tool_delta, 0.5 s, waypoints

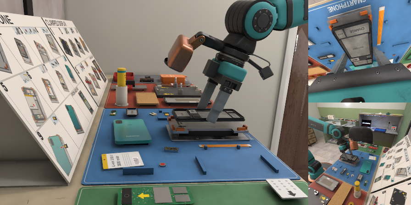R 130 183 606, -35 94 -3, 10 0 -100, 76. Camera 240, 1 26 96, 100 -3 0

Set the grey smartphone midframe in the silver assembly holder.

R504498510500500500496
